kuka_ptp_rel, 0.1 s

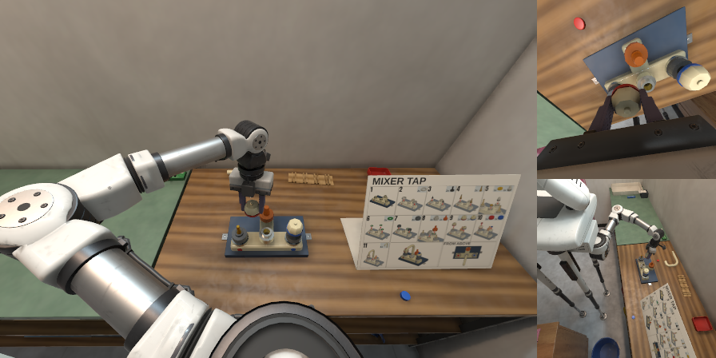R joints -79 103 89 119 72 92 140, 602 135 964, -17 -1 -99, 1 -100 0, 43. Torso joints 652. Base. Head 11 45. Camera 250 16 1446, 70 14 -70, 20 -98 0

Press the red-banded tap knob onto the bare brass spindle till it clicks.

PTP_REL {A1 -2.56, A2 -0.28, A3 -0.23, A4 1.73, A5 0.75, A6 0.11, A7 2.72}
GRIP(33.3)
